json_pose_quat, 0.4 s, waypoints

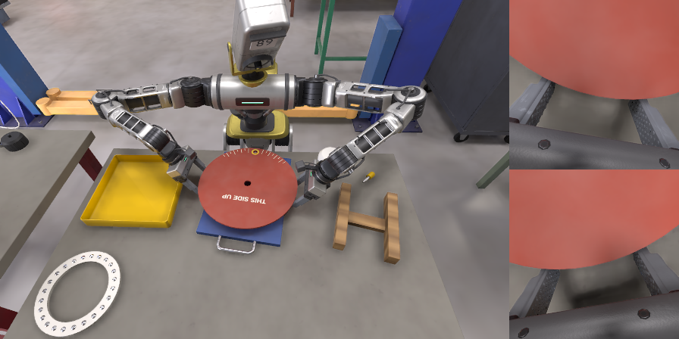R 329 -173 48, 6 51 -86, 99 -13 -1, 80. L 373 155 48, -7 -51 -86, -99 13 0, 80. Base. Camera 881 71 762, -65 -6 -76, -6 100 -4
{"right": {"position": [0.329, -0.173, 0.048], "rotation": [0.178, -0.726, -0.635, -0.196], "gripper": 0.080}, "left": {"position": [0.373, 0.155, 0.048], "rotation": [0.201, 0.635, -0.726, 0.173], "gripper": 0.080}, "base": [0.000, 0.000, 0.000]}

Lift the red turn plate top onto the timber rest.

{"right": {"position": [0.361, -0.131, 0.087], "rotation": [0.184, -0.711, -0.648, -0.200]}, "left": {"position": [0.393, 0.190, 0.087], "rotation": [0.200, 0.647, -0.712, 0.183]}}
